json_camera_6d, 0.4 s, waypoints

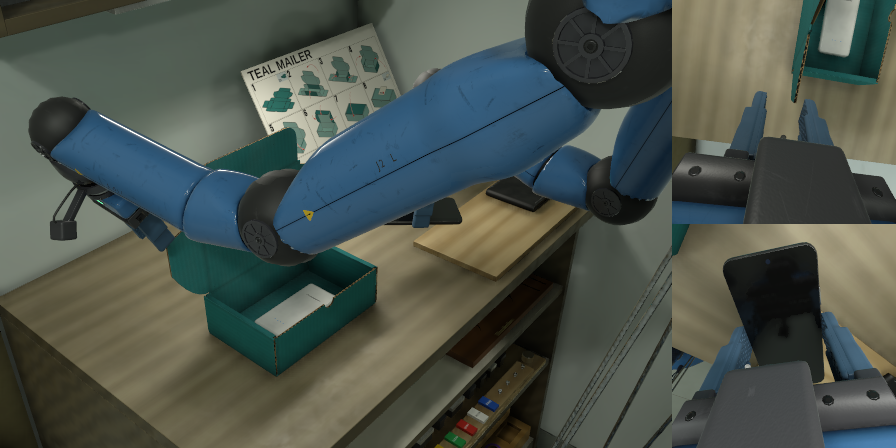R 142 -30 1289, -7 80 60, -12 -61 79, 72. L -260 13 1037, 28 56 78, 74 38 -55, 35. Base. Camera 774, -1 -85 -53
{"right": {"position": [0.142, -0.030, 1.289], "rotation": [-0.990, 0.012, -0.137, -0.116, -0.605, 0.788], "gripper": 0.072}, "left": {"position": [-0.260, 0.013, 1.037], "rotation": [0.603, -0.734, 0.311, 0.745, 0.380, -0.548], "gripper": 0.035}, "base": [0.000, 0.000, 0.000]}

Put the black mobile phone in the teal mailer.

{"right": {"position": [0.038, 0.005, 1.227], "rotation": [-0.841, 0.261, -0.474, -0.534, -0.546, 0.646], "gripper": 0.063}, "left": {"position": [-0.260, 0.013, 1.036], "rotation": [0.603, -0.735, 0.310, 0.745, 0.380, -0.548], "gripper": 0.035}, "base": [0.000, 0.000, 0.000]}
